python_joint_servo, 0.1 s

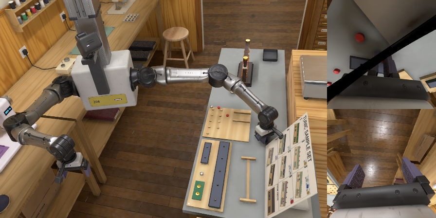R joints 98 21 -87 83 97 -97 62, 576 -71 237, 0 0 -100, 0 -100 0, 94. L joints 47 90 -72 54 106 -69 -14, 292 822 17, 0 0 -100, 41 -91 0, 15. Torso joints 236. Base. Camera 1348 426 1243, -74 -8 -66, 1 99 -12
right.servo_j([1.717, 0.372, -1.522, 1.441, 1.693, -1.689, 1.080])
right.gripper.move(0.094)
left.servo_j([0.812, 1.565, -1.264, 0.949, 1.846, -1.208, -0.245])
left.gripper.move(0.015)
torso.move(0.236)
base.move(0.000, 0.000, 0.000)

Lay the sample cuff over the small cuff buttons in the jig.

left.servo_j([0.821, 1.576, -1.252, 0.960, 1.834, -1.226, -0.239])
left.gripper.move(0.010)
